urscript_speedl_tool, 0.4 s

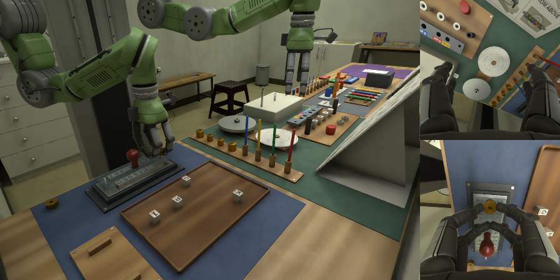R -155 310 550, 0 100 0, 79 0 -62, 18, tips 18 -17 146, 18 18 146, -18 6 142, -18 -6 142. L 241 177 697, 0 100 0, -25 0 -97, 126, tips 18 74 147, 18 -74 147, -18 -74 147, -18 74 147. Base. Camera 1172, -1 45 89, 100 3 0

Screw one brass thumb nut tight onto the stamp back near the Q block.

speedl(in_tool([0.001, -0.007, 0.000, 0.00, 0.00, 0.41]), a=5) # right
rq_move(248) # right
set_thumb([0.000, -0.003, 0.003]) # right
set_index([0.000, 0.005, 0.003]) # right
set_middle([0.000, 0.003, 0.003]) # right
set_ring([0.000, -0.003, 0.003]) # right
speedl(in_tool([0.000, 0.000, 0.000, 0.00, 0.00, 0.00]), a=5) # left
rq_move(0) # left
set_thumb([0.000, 0.000, 0.000]) # left
set_index([0.000, 0.000, 0.000]) # left
set_middle([0.000, 0.000, 0.000]) # left
set_ring([0.000, 0.000, 0.000]) # left
set_base([0.000, 0.000, 0.000])
